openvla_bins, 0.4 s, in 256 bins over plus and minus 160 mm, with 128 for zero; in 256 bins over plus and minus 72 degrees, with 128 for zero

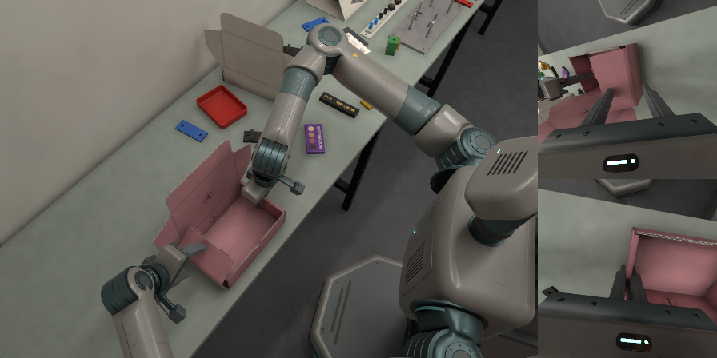R -28 65 1124, -12 43 89, -61 68 -41, 9. L -182 193 959, 25 -2 97, -54 83 16, 69. Base. Camera 1825, 1 -51 -86

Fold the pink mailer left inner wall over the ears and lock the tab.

128 128 128 128 128 128 11 142 129 160 99 106 137 118 128 128 128
